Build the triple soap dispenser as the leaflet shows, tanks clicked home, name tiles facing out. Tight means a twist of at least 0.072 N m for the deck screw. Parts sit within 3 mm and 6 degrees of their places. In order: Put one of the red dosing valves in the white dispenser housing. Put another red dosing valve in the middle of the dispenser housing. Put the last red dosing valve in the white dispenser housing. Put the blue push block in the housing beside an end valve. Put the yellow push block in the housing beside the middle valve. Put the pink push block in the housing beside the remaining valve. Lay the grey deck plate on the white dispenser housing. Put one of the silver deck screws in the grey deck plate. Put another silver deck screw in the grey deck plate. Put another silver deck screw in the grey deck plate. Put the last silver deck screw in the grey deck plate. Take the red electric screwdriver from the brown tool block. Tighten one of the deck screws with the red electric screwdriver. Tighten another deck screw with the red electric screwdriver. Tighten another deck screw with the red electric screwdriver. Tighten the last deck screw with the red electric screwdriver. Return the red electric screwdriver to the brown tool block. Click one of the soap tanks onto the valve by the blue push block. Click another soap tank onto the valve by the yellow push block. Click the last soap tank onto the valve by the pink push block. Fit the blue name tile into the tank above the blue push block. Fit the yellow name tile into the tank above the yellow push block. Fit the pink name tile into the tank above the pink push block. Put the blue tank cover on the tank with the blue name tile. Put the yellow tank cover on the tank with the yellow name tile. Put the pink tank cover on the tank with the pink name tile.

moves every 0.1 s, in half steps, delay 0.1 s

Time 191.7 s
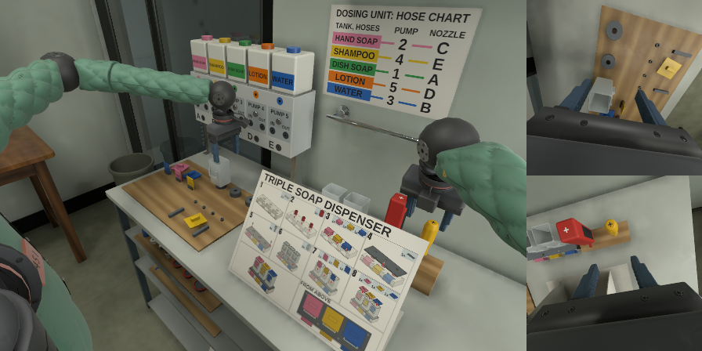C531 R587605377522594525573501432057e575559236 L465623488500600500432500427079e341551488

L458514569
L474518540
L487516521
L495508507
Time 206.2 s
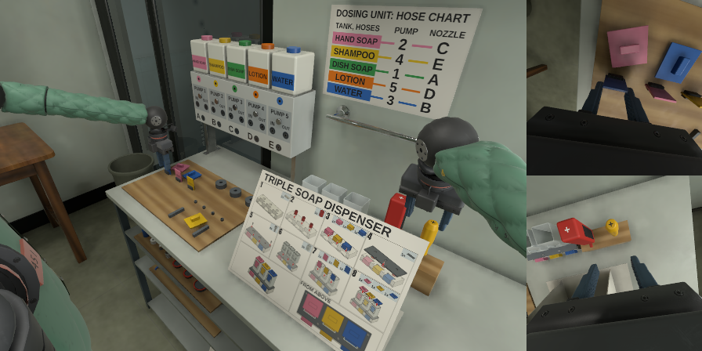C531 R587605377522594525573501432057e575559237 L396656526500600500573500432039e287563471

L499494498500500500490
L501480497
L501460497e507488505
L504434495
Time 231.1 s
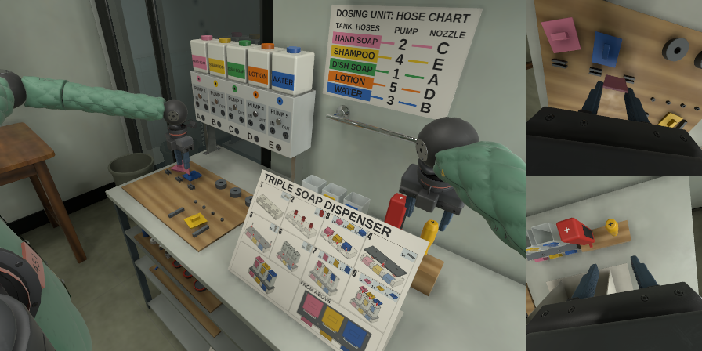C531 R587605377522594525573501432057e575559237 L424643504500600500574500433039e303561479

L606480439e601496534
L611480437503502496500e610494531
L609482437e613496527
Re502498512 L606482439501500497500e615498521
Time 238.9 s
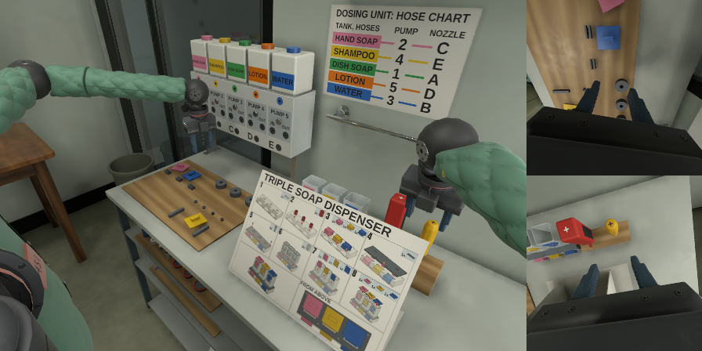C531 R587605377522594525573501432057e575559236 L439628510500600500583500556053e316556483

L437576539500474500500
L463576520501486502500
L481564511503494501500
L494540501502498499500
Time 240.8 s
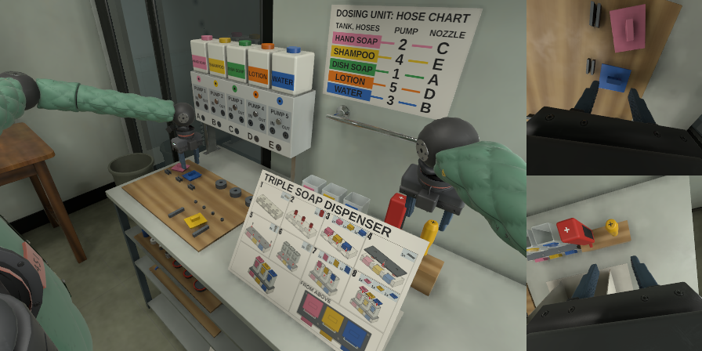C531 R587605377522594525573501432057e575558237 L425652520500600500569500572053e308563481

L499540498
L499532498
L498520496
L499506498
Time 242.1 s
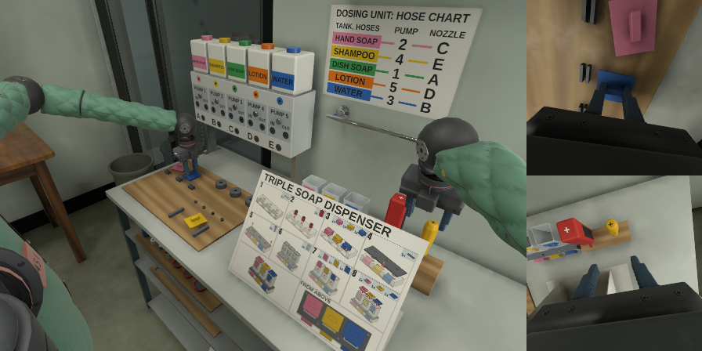C531 R587605377522594525573501432057e575558237 L425661520500600500569500572029e310567481

L505424493
L513398486500504500500
L525386475500510500500
L539390463500514500500e531470510
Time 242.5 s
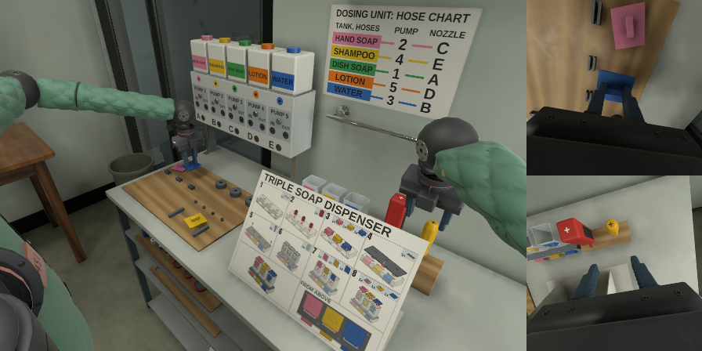C531 R587605377522594525573501432057e575558237 L426646518500600500570500571029e308562481

L560402447501522502500e548468517
Re505510513 L575424433501528502500e569474521
L586452425498530501500e582482524
L593472419498532501500e593492524
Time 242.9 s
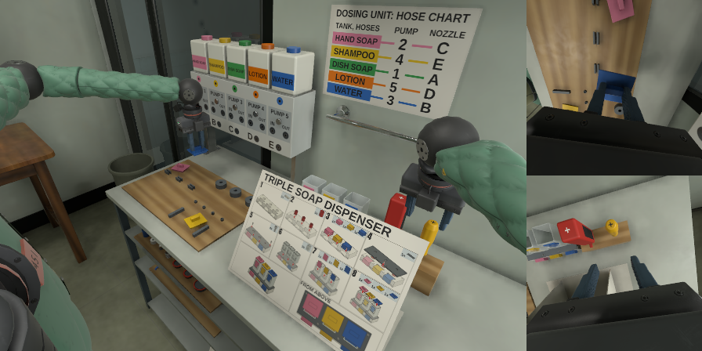C531 R587604377522594525573501432057e575558237 L438625508500600501581500559029e315555483

L593484419500534500500e597494522
L592494415499534498500e597498519
L592498415499534498500e603500517
L595498420500534500500e612502513
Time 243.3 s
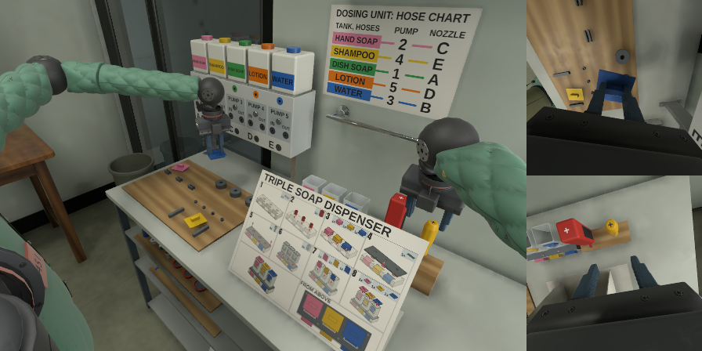C531 R587605377522594525573501432057e575559237 L459622490500600500593500537029e333553487

L597498424500532500500e617502509
L599498427499532498500e618502503
L602498432499534498500e620504498
L604496436499534498500e621506493
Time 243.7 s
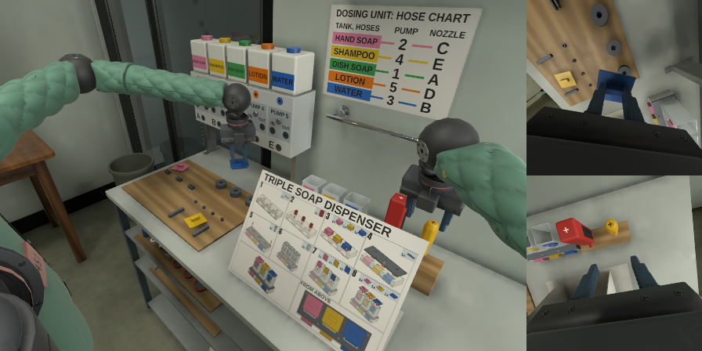C531 R587605377522594525573501432057e575559237 L482622473499600500599501512029e357552489

L605496438502532499500e625506486
L608496443502532499500e630506479
L608498447499532498500e629510472
L612498450499532498500e628512466
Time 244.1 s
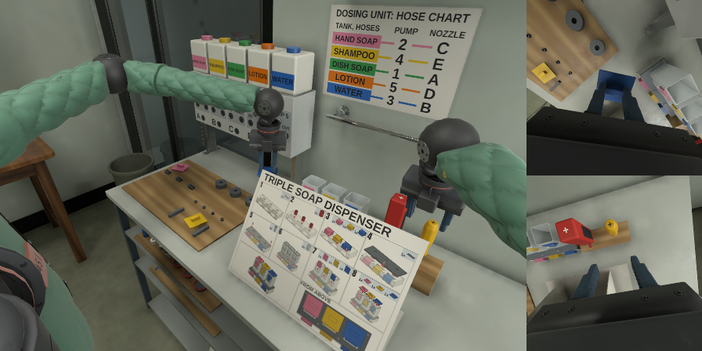C531 R587605377522594525573501432057e575559237 L506622459499600500599501486029e383551486

L615496452501532497500e628510459
L615496455501532497500
L615496455502532499500
L614496453502532499500e627516437
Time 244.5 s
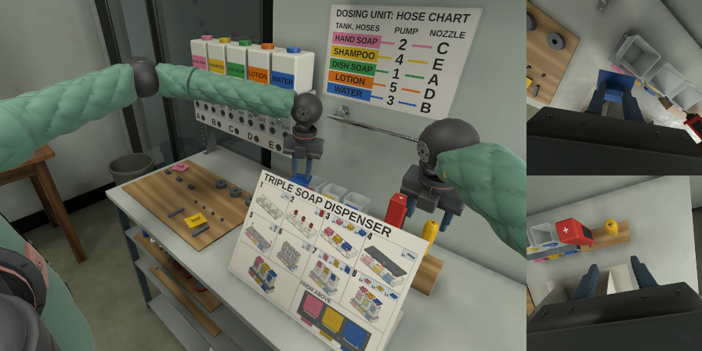C531 R587605377522594525573501432057e575559237 L532622448500600500593500462029e409552478

L610498455499530498500e618514433
L607500457499530498500
L593504465501526497500
L574508473501520497500
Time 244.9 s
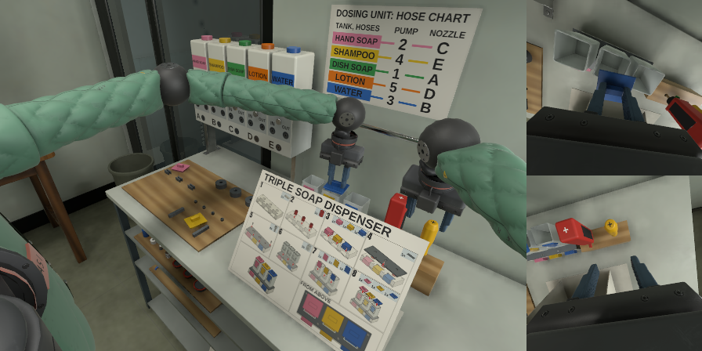C531 R587605377522594525573501432057e575559237 L557623438499600499581500441029e433554465

L548508483501514497500
L525508491
L508504498502502499500
hold
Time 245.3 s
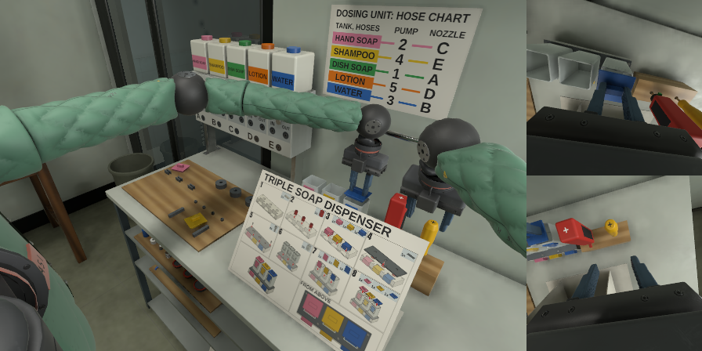C531 R587605377522594525573501432057e575559237 L570625433500600500574500433029e444558456

hold
hold
hold
L496498500
L494498501e512504489
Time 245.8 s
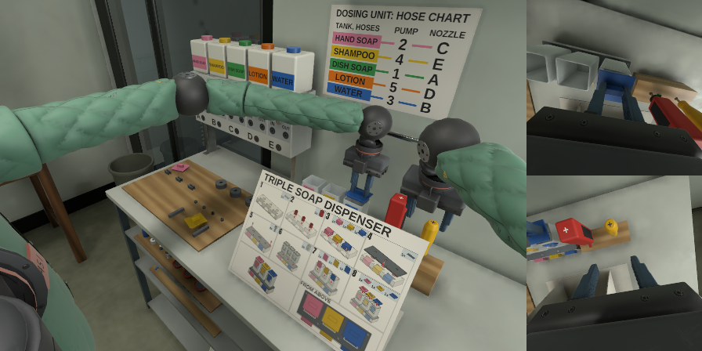C531 R587605377522594525573501432057e575559237 L570626433500600500574500432029e445558456

L494496501
hold
hold
hold
L496500500
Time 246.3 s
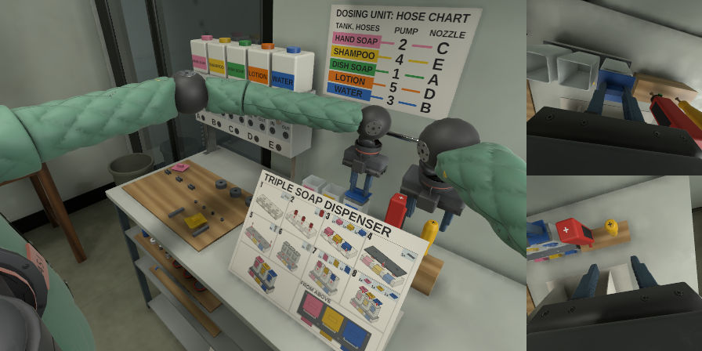C531 R587605377522594525573501432057e575559237 L570626434500600500574500432029e445557456

L496504500499502498500
L496506500
L497504499498502501500
L497504499
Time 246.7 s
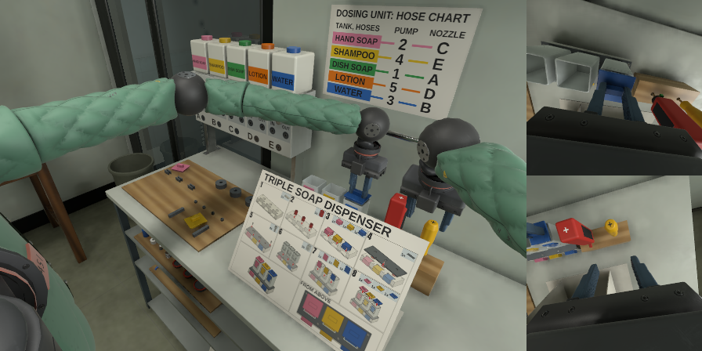C531 R587605377522594525573501432057e575559237 L569627434500600500573500432029e444558457

L497504499
L496502500
L496504500
hold
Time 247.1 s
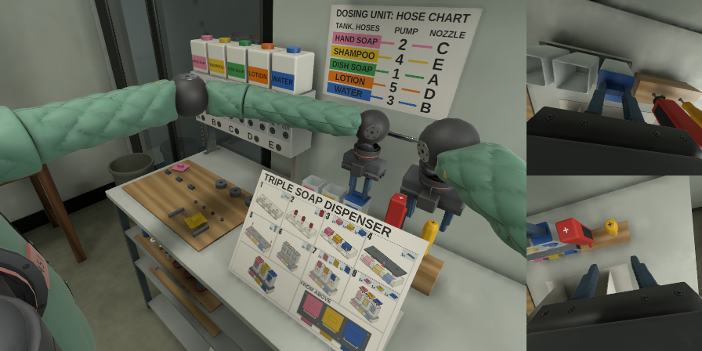C531 R587605377522594525573501432057e575559237 L569629434500600499573500431029e444559456

L497500499
hold
hold
L497496499500500500511
hold
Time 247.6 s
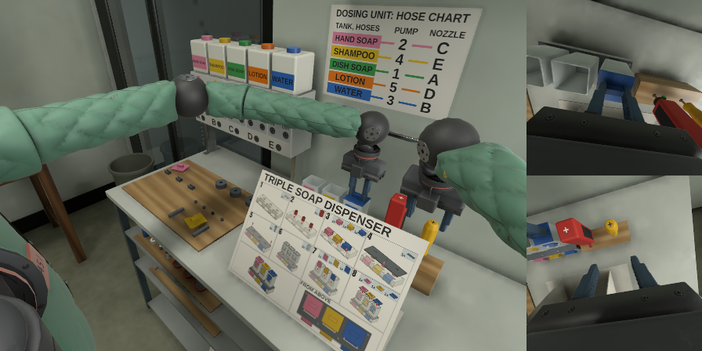C531 R587605377522594525573501432057e575559237 L569630434500600499573500431029e444559456

hold
hold
L497494499
L497478499
L494462501
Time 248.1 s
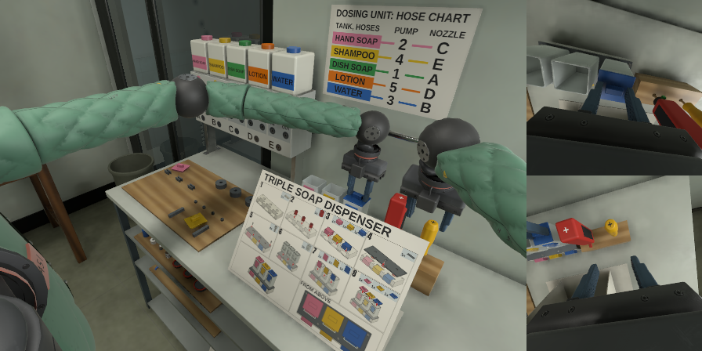C531 R587605377522594525573501432057e575559237 L569629434499600499573500431040e445559456

L474456503502494499500
L447460504500484500503e471482523
L414468509500474500500e442482543
L386476513500466500500e415490558
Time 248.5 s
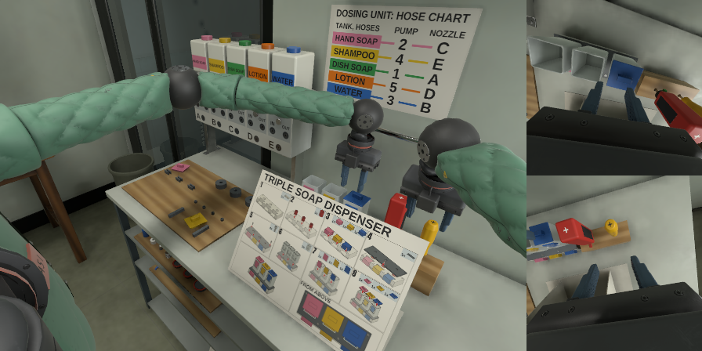C531 R587605377522594525573501432057e575559237 L561621434500600500578500438043e439554460

L375488514499462498500e411498558
L373494513498460501500e406500554
L370494512498460501500e402496550
L370498512498460501503
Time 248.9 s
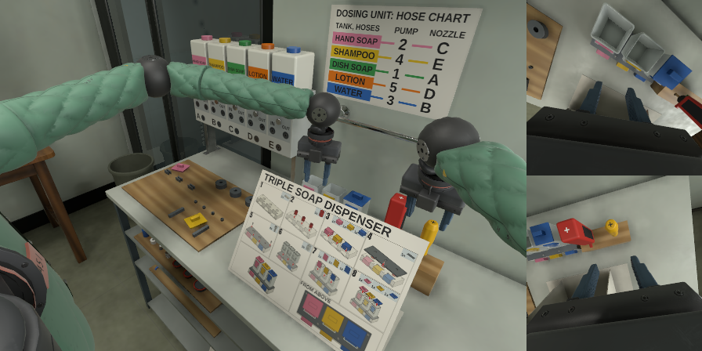C531 R587605377522594525573501432057e575559237 L535618437501600500593499463043e417550475

L368498513499460503500
L368500513499460503500
L368500513498460501500e395500528
L366498514498458501503
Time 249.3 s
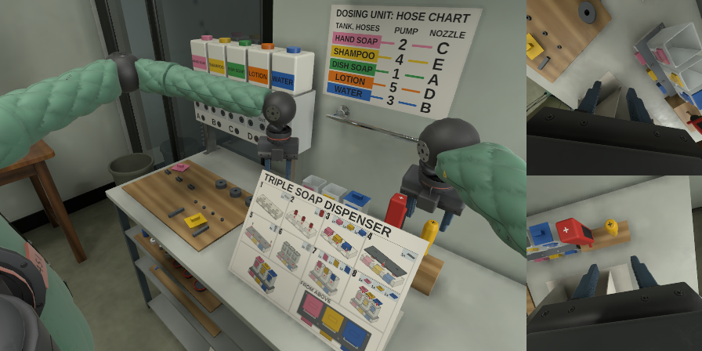C531 R587605377522594525573501432057e575559237 L506619440501600500600499492046e392549484

L368496513501458502500
L370500512501460502500
L368504513498460501500e379506508
L368510513498460501500e376508502
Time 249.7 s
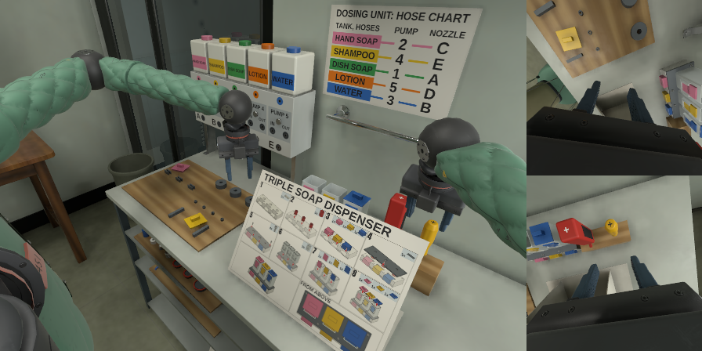C531 R587605377522594525573501432057e575559237 L478619443501600501597499523049e364549489

L374526512498462501500e382518497
L380546511499464503503
L398576510499468503500
L422594508500476500500
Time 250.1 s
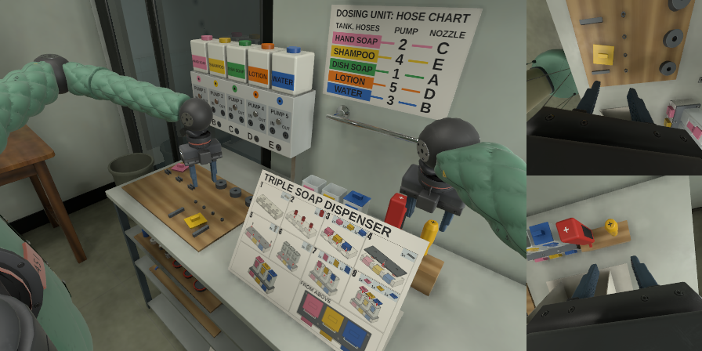C531 R587605377522594525573501432057e575559237 L452626446500600500587500549051e336552488

L450598505500486500500
L473584501500492500500e495534498
L488558500
L496532500
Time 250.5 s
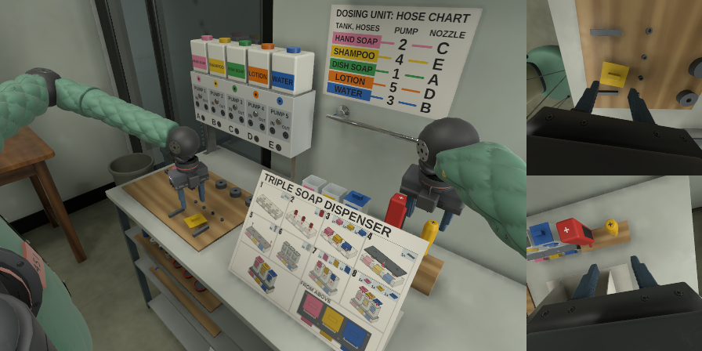C531 R587605377522594525573501432057e575559237 L442647447500600500582500558052e326562486

L499514498
L499502498
hold
hold
hold
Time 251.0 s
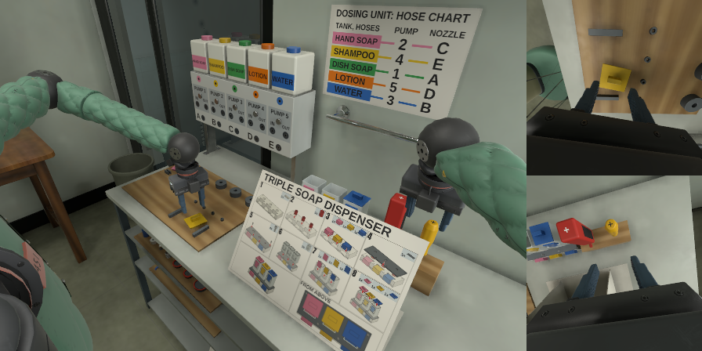C531 R587605377522594525573501432057e575559237 L442650447500600500582500558052e326564486

hold
L499498498
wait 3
L498512501
L498528501
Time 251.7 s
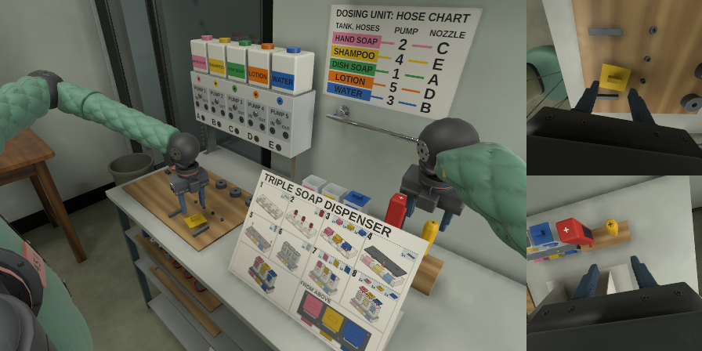C531 R587605377522594525573501432057e575559237 L442650447500600500582500558052e326564486

L497538499
L499540498
L497534499
L497522499e515504503
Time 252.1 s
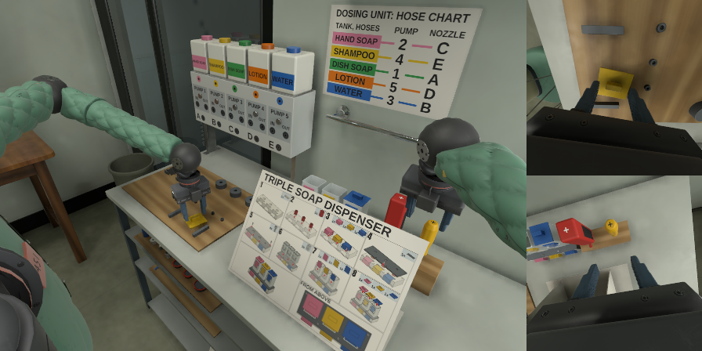C531 R587605377522594525573501432057e575559237 L443659447500600500582500558052e328567486

L497510499e517500502
L500500500500500500460e508504502
L498498501500500500460
L497498499500500500460
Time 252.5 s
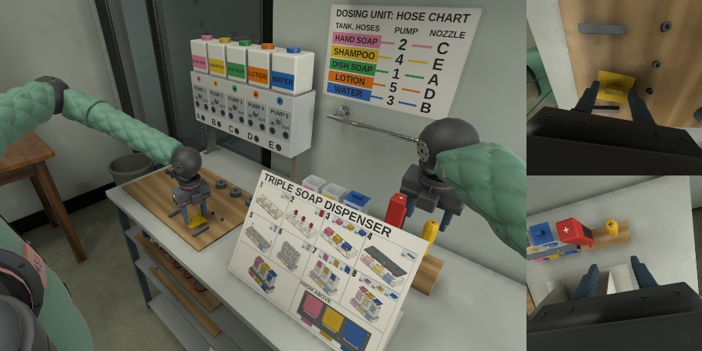C531 R587605377522594525573501432057e575559237 L443661447500600500582500558052e329568487

L497498499500500500460
L499496498502500499470
hold
L497494499
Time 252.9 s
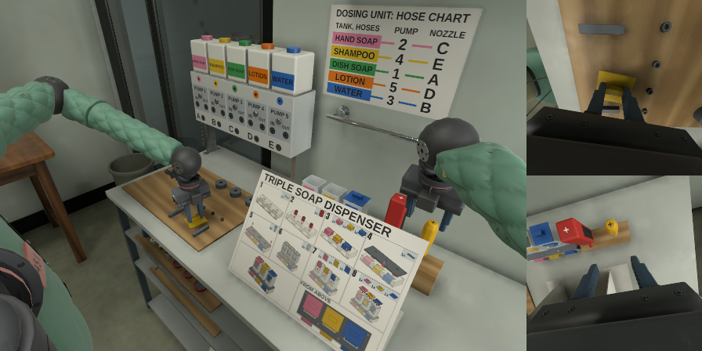C531 R587605377522594525573501432057e575559237 L442661447500600500582500558029e329568487

L498478501
L500456500
L506424499500504500500
L515398499498506501500e514458504
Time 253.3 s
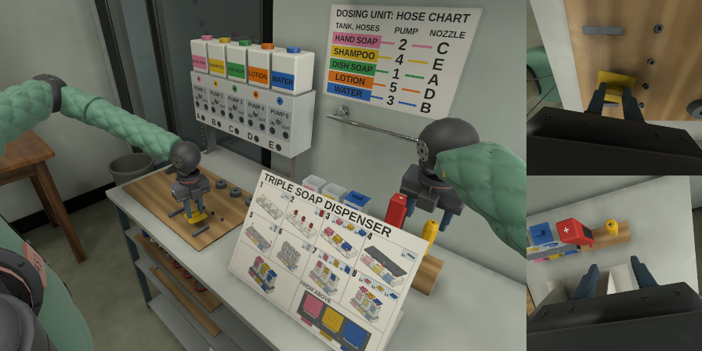C531 R587605377522594525573501432057e575559237 L443655447500600501582499557029e328567486

L533386498498512501500e535448506
L554390498500520500500e553454510
L580406499500528500500e582460512
L596430500501534502500
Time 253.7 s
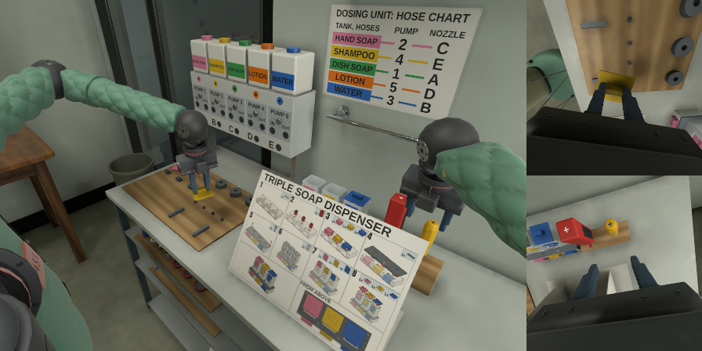C531 R587605377522594525573501432057e575559237 L453631447500600500588500547029e333556487

L609454499500538500500
L618472499500540500500
L622486497500542500500e633496497
L623494499501542497500e628496491
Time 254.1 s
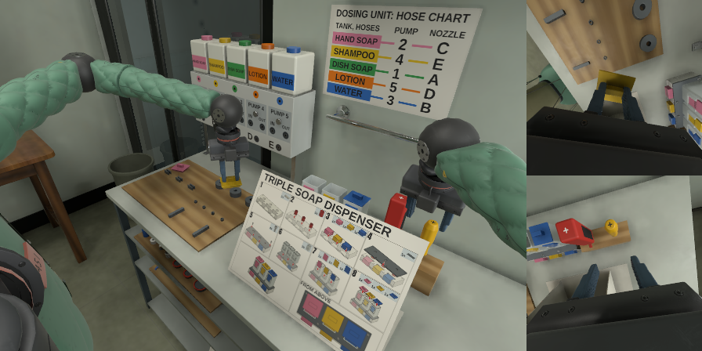C531 R587605377522594525573501432057e575559237 L478622447499600500598501519029e356551489

L621498500501544497500
L618498499501542497500
L621498500501542497500
L617498502501542497500e616512470
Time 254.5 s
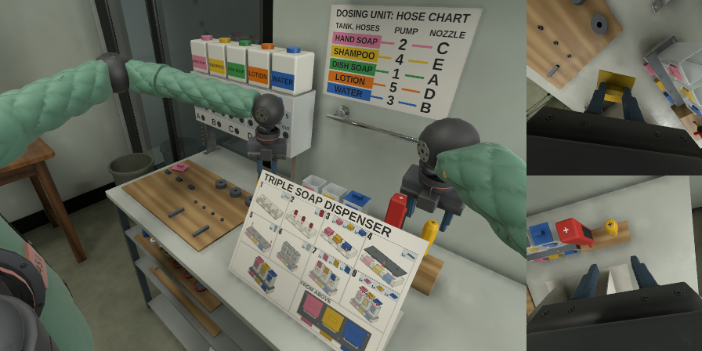C531 R587605377522594525573501432057e575559237 L505622446499600500599501486029e383550486

L621500500501544497500e621514463
L619498501502542499500e620518457
L619500501502542499500e621516450
L612502500501540497500e612520447
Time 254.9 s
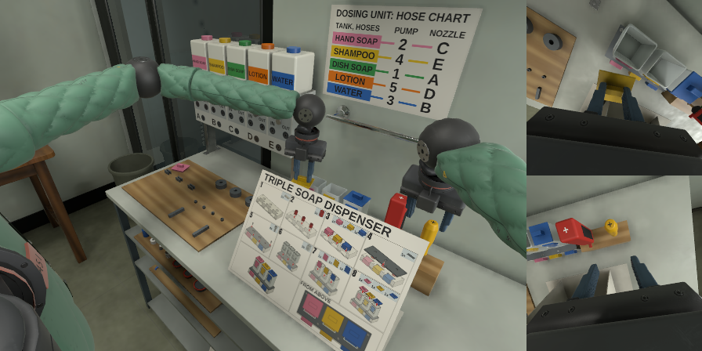C531 R587605377522594525573501432057e575559237 L533622446499600500589501455029e408552479

L598506501501534497500e597526449
L576510501501528497500e580522454
L549510503501520497500e562520464
L526508502502510499500e537522475
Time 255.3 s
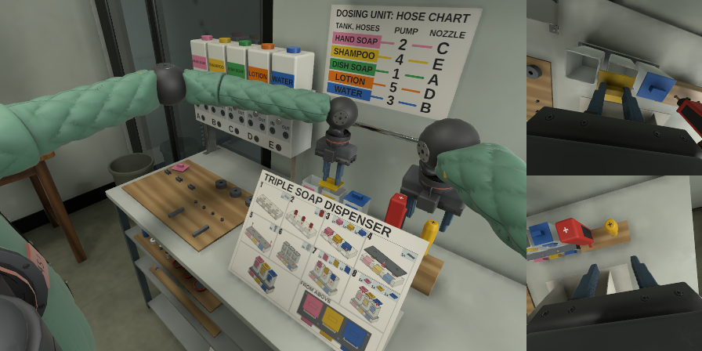C531 R587605377522594525573501432057e575559237 L553624446500600499575500434029e427554469

L508506502e525522484
Le515514490
hold
hold
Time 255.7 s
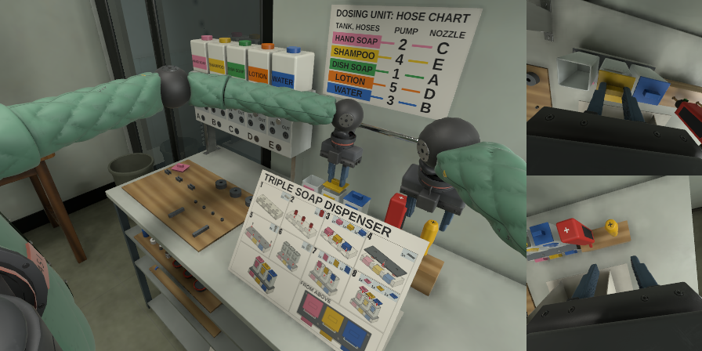C531 R587605377522594525573501432057e575559237 L556626446500600500574500432029e430556467

hold
hold
hold
L496496500
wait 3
L496500500
L496504500
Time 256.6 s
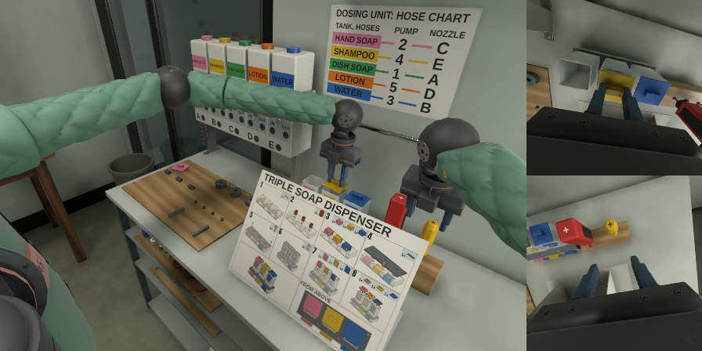C531 R587605377522594525573501432057e575559237 L556626446500600500574500432029e430556467

L496506502
L498506501
L497504499
L497504499
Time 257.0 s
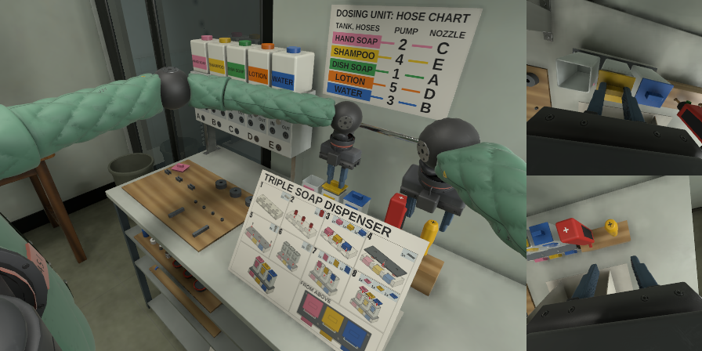C531 R587605377522594525573501432057e575559237 L555627447500600500574500432029e430557467

L497504499
L497504499
L496504500
hold
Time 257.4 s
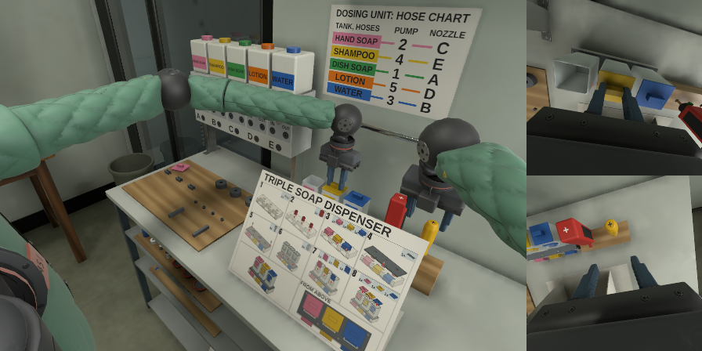C531 R587605377522594525573501432057e575559237 L555629447500600500574500432029e430558467

hold
L497496499500500500511
hold
hold
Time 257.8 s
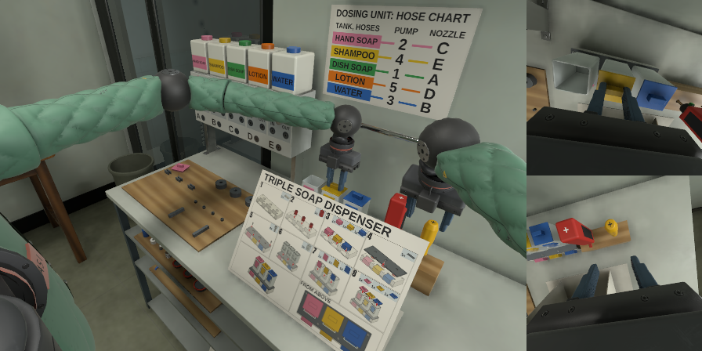C531 R587605377522594525573501432057e575559237 L555630447500600500574500432031e430558467

hold
L497494499
L497478499
L494462501
L475458509e493486504
